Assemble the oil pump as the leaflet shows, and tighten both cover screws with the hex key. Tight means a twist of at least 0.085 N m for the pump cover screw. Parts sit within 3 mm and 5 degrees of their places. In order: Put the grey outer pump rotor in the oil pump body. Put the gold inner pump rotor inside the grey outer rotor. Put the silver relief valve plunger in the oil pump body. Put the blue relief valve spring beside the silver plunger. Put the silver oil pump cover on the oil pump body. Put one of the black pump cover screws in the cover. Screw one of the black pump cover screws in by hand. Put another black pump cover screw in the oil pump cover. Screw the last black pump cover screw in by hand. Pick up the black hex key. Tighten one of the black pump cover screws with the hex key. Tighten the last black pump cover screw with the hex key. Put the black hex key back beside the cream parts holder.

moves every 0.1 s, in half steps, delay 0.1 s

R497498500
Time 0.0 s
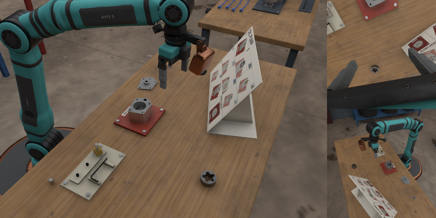C542 R516641442500600500559500581110

E503507
E508522
E513534
E512533
hold
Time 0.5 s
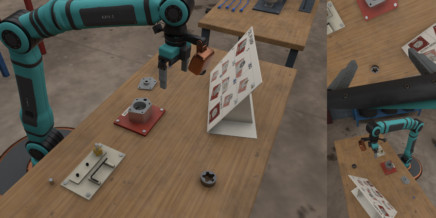C542 R516641442500600500559500581110

hold
hold
hold
hold
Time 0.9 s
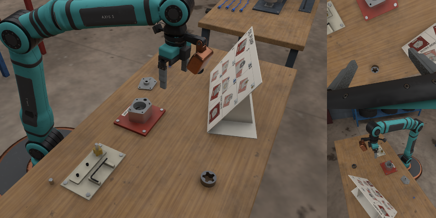C542 R516641442500600500559500581110

hold
R503508488498498497462
R513522473495496494500
R525540452492492489500
R534554437490490483500
R542568420487486478500
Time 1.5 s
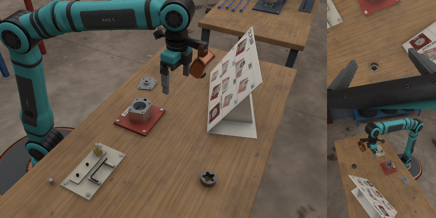C542 R519645438503600497557500582110

R548578410485484474500
R554584403483482473500
R557588399483482473500
R558590397483482471500
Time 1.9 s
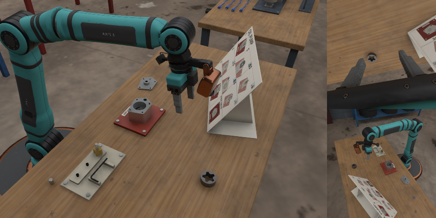C542 R527657424516598491549500587072

R558590397485482469500
R557588398486482469500
R557588399487482469500
R556588402487484471500
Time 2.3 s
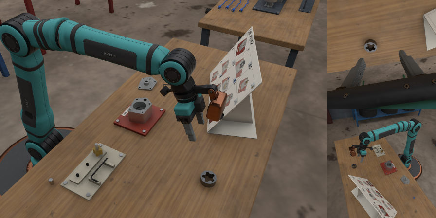C542 R536671408532594486541500591072

R550588409488484472500
R542582423490488476500
R533576440492490479500
R520564461
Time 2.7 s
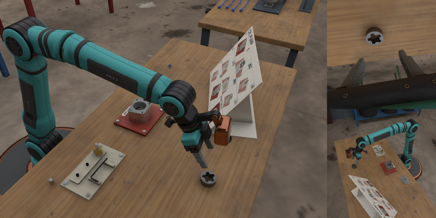C542 R544685394546588484533500594072

R512552479
R504534492499498496500
hold
hold
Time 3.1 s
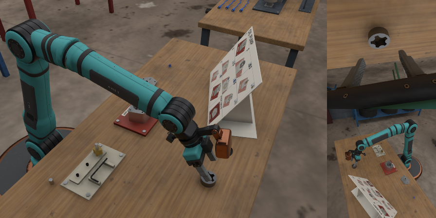C542 R546693391550585484531500595072

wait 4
R496496501
R496494501
hold
hold
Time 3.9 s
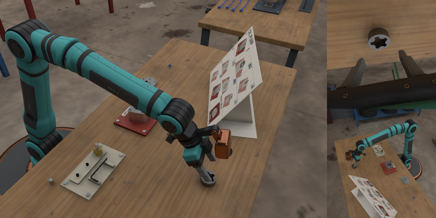C542 R546694391550585484531500595072

hold
hold
R498514501
R500528500
R500544500
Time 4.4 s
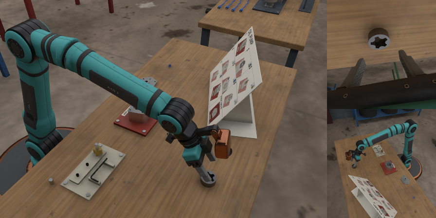C542 R546694391550585484531500595072

R500546500
R498544501
R498536501
R498524501
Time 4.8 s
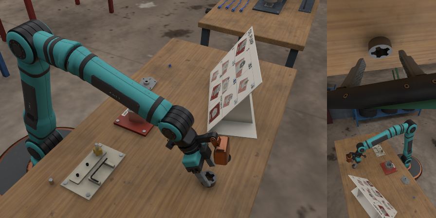C542 R546702391550585484531500595072

hold
hold
hold
hold
R498498501500500500460
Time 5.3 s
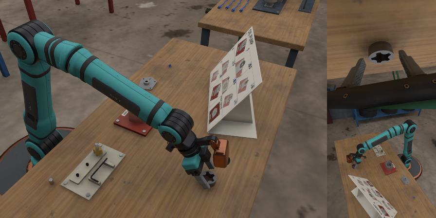C542 R546704391550585484531500595072

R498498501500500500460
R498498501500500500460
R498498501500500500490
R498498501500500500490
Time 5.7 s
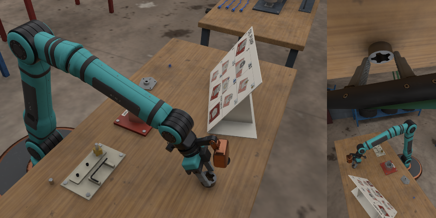C542 R546704391550585484531500595051

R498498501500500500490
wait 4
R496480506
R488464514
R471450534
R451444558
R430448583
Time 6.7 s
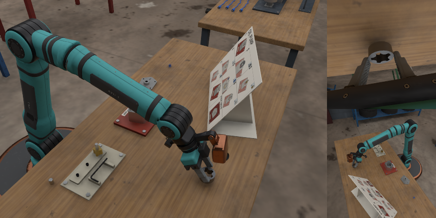C542 R545700393550585484531500595052

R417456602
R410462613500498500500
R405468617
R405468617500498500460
